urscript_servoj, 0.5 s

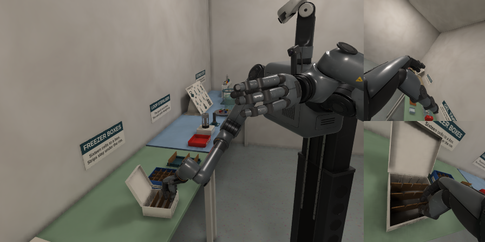R joints 24 17 -49 73 -9 -87 120, 577 -163 43, 14 3 -99, 40 -91 3, 2, tips 17 33 123, 25 59 125, 6 43 70, -13 42 62. L joints -33 75 64 141 -143 58 -49, 485 351 634, 94 -31 -17, -34 -91 -24, 96, tips 17 13 122, 29 -106 123, 6 -107 125, -18 -107 121. Torso joints 780. Camera 711 795 757, -21 -92 -33, -97 25 -7
servoj([0.4127, 0.2898, -0.8584, 1.2793, -0.1644, -1.5215, 2.0885]) # right
rq_move(250) # right
set_thumb([0.017, 0.033, 0.123]) # right
set_index([0.025, 0.059, 0.125]) # right
set_middle([0.006, 0.043, 0.070]) # right
set_ring([-0.013, 0.042, 0.062]) # right
servoj([-0.5780, 1.3114, 1.1130, 2.4651, -2.4872, 1.0053, -0.8638]) # left
rq_move(0) # left
set_thumb([0.017, 0.013, 0.122]) # left
set_index([0.029, -0.106, 0.123]) # left
set_middle([0.006, -0.107, 0.125]) # left
set_ring([-0.018, -0.107, 0.121]) # left
set_torso([0.780])

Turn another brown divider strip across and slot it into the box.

servoj([0.4168, 0.3173, -0.8603, 1.3481, -0.1435, -1.5707, 2.0775]) # right
rq_move(252) # right
set_thumb([0.017, 0.034, 0.123]) # right
set_index([0.025, 0.060, 0.124]) # right
set_middle([0.006, 0.044, 0.074]) # right
set_ring([-0.013, 0.041, 0.065]) # right
servoj([-0.5777, 1.3118, 1.1144, 2.4651, -2.4856, 1.0061, -0.8646]) # left
